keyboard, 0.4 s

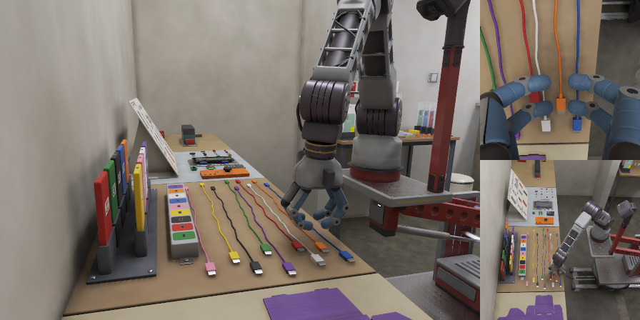R 149 275 650, -2 99 11, 97 0 23, 18, tips 18 -17 130, 18 17 131, -18 17 131, -18 -17 131. Base. Camera 310, 0 21 98, 100 0 0

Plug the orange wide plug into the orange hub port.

> d2 f3 x7 thumb 0 5 -2 index 0 -6 -3 middle 0 -6 -3 ring 0 6 -3
